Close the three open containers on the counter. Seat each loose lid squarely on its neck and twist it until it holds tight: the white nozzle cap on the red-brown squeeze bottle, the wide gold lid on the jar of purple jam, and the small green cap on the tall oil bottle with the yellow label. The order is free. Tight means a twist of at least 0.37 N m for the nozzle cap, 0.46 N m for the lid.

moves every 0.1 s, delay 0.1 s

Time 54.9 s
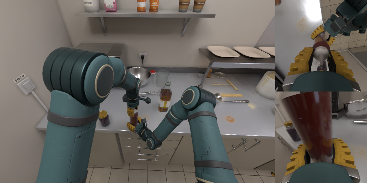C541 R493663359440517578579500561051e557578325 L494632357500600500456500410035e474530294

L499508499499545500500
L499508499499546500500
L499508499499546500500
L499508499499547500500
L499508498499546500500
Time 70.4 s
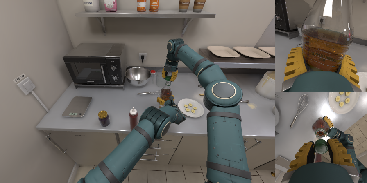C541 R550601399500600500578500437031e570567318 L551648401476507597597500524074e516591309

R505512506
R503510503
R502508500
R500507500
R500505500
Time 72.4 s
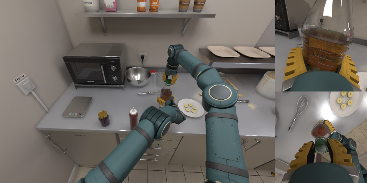C541 R552609401500600500578500437031e571571319 L551648401476507597597500524074e516591309

R500508500500511500500
R500507500500521500500
R500508501501532500500
R500509501501541500500
R500509501500544500500
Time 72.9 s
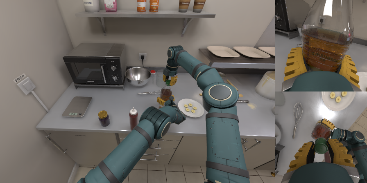C541 R552610401500600500552500414032e571571320 L551648402476507597597501524074e516591309

R500508501500546500500
R500509501500545500500
R500509501500547500500
R500509501500546500500
R500509501500546500500
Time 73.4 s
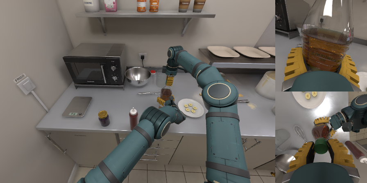C541 R552610401500600500474501403032e570569319 L551648402476508597597501524074e516591310

R500508501500546500500
R500509501500546500500
R500509501500545500500
R500509501500546500500
R500509501500547500500
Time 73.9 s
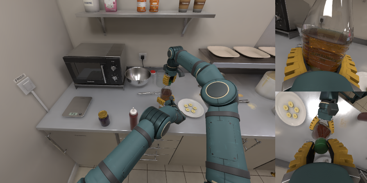C541 R552611401500600501413500450032e569566318 L551648402476508597597501524074e516591310

R500509501499547500500
R501509502499546500500
R501509502499546500500
R501509501499546500500
R501509501499547500500
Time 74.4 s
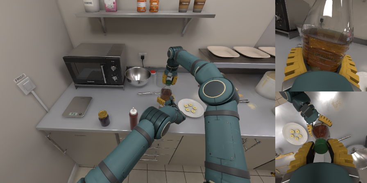C541 R552611401500600501404499528032e567564318 L551648402476508597597501524074e516591310

R502510501499547500500
R502509501499546500500
R502509501499546500500
R502510501499547500500
R502510501499547500500
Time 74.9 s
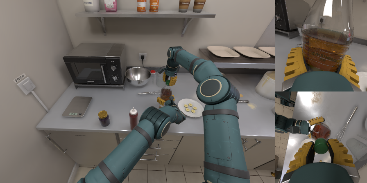C541 R552611401500600501454499589032e565562317 L551648402476508597597501524074e516591310

R502509501499547500500
R502509500499546500500
R502509500499545500500
R502509500499543501500
R502509500499539501500
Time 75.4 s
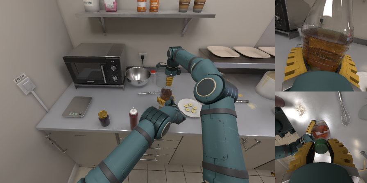C541 R552611401500600501531499595032e562560317 L551648402476507597597501524074e516591309

R502509500499533500500
R501510500499528500500
R500510500499522500500
R500509500499515500500
hold
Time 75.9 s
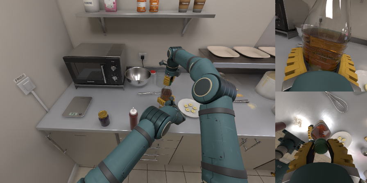C541 R552611401501600501569499572032e560560317 L552648401479507597598500521073e516590309

hold
R500509500
R500509500499502500500
R500510500499509500500
R500511500499518500500
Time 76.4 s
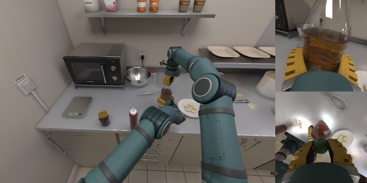C541 R552611401500600501573499568031e560559317 L552648401478507597597500522073e516590309

R500512500499522500500
R500512501499521500500
R500512501499515500500
hold
hold
